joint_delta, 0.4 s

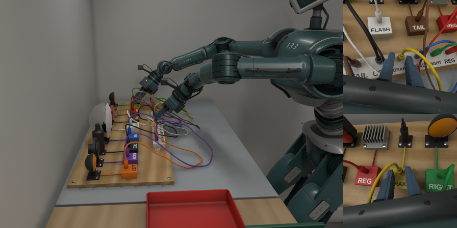R joints 87 46 -105 62 -78 29 -9, 699 -333 58, 66 24 -71, 34 -94 0, 21. L joints 92 2 -111 80 -133 56 86, 583 -91 58, 68 -19 -71, -26 -96 1, 22. Torso joints 353. Base. Camera 514 1242 494, 1 -95 -30, -100 -1 0

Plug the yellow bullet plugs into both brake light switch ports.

R619585441685379536679500 L570585535648533571516500
